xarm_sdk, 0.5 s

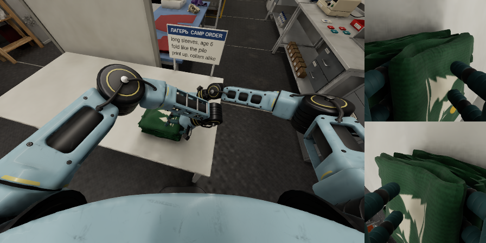R 546 11 115, 19 71 -68, -17 -66 -73, 53, tips 19 -35 131, 19 35 131, -19 35 131, -19 -34 131. L 426 44 115, 19 71 -68, 18 65 74, 52, tips 18 35 131, 19 -34 131, -19 -34 131, -19 34 131. Base. Head 0 57. Camera 123 0 625, 54 0 -84, 0 -100 0
right.set_servo_cartesian([546.2, 10.8, 115.4, -132.7, -0.2, -15.1])
right.set_gripper_position(405)
right.move_thumb(18.6, -34.6, 131.1)
right.move_index(18.6, 34.8, 131.2)
right.move_middle(-18.6, 34.6, 131.3)
right.move_ring(-18.6, -34.3, 130.9)
left.set_servo_cartesian([426.0, 44.1, 114.8, 132.7, 0.0, 164.9])
left.set_gripper_position(397)
left.move_thumb(18.2, 34.5, 131.0)
left.move_index(18.6, -33.9, 131.5)
left.move_middle(-18.6, -34.2, 131.2)
left.move_ring(-18.6, 34.4, 130.8)
base.move(0.0, 0.0, 0.0)
head.move(0.0, 57.3)

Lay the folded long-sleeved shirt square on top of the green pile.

right.set_servo_cartesian([542.0, -5.9, 114.2, -136.3, -0.1, -15.1])
right.set_gripper_position(507)
right.move_thumb(18.5, -38.8, 131.1)
right.move_index(18.6, 43.7, 131.1)
right.move_middle(-18.6, 45.5, 131.3)
right.move_ring(-18.6, -38.8, 130.9)
left.set_servo_cartesian([421.7, 27.6, 112.9, 136.0, -0.1, 164.9])
left.set_gripper_position(529)
left.move_thumb(18.2, 38.7, 131.0)
left.move_index(18.6, -47.5, 130.3)
left.move_middle(-18.6, -48.7, 131.1)
left.move_ring(-18.6, 38.8, 130.8)
